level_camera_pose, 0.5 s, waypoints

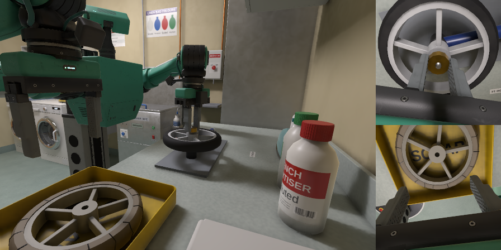R -188 89 274, 1 100 0, -38 0 -92, 89. L 17 134 559, 0 100 0, 70 0 72, 29. Base. Camera 248, 1 22 97, 100 -2 0
R453522319501600500462500408089 L504534390500600500570500572029 B500500500

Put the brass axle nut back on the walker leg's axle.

L504534390500600500597500477000
